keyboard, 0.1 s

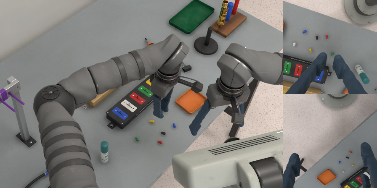R 277 973 696, 0 100 0, -97 0 -26, 124. L 133 1062 806, 0 100 -1, -54 -1 -84, 14. Camera 1252, 5 77 63, 100 -7 0

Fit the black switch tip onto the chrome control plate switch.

L> d6 f24 w7 q1
